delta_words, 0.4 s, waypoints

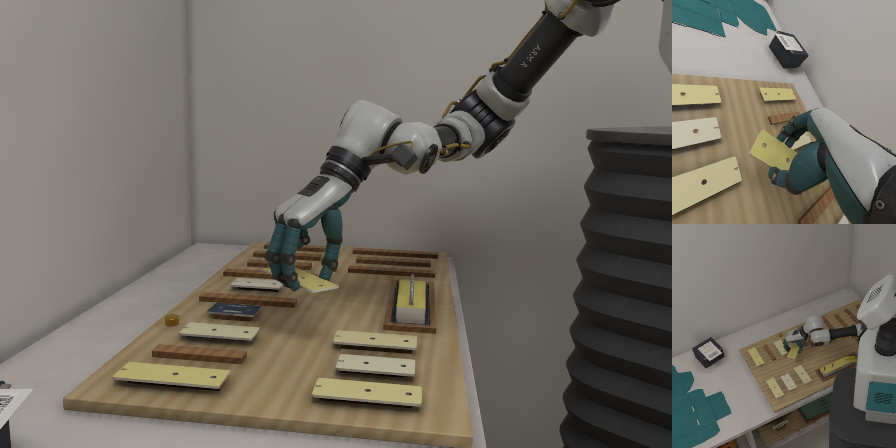R -32 235 807, -1 100 -1, -82 -2 -57, 36, tips 15 21 124, 24 72 125, 6 72 125, -10 43 56, -22 42 51. Base. Camera 341, 0 20 98, 100 -2 0

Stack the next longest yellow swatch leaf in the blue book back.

R right 71 down 1 away 57 cw 27 close 15t502523494i499488497m499488496r500500500l500500500 B500500500
